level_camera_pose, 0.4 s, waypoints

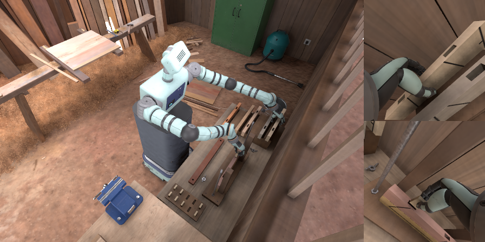R 362 1117 657, 0 100 -3, 80 -2 -60, 6, tips 12 31 104, 17 49 105, 4 49 105. L 687 1123 911, 10 99 -7, -79 12 60, 40, tips 13 -13 105, 18 -66 105, 3 -66 105. Base. Camera 1286, 0 77 64, 100 0 0
R590779414500600497580498440006t500500500i500500500m500500500 L672781478510599493421512560040t500500500i500500500m500500500 B500500500

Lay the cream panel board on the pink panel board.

R590779414500600497580498440000t500509497i500496499m500496499 L672781478510599493421512560037t501492500i500503500m500503500
